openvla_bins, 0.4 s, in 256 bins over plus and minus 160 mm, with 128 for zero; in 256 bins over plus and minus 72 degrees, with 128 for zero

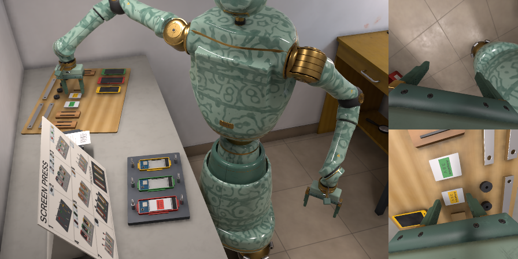R -529 -171 1691, 1 79 62, -100 2 -2, 60. L 515 323 1565, 0 79 61, -87 -30 38, 110. Base. Camera 1744, 0 -79 -61

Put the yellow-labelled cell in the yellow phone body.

128 133 132 128 128 129 140 128 128 128 128 128 128 255 128 128 128
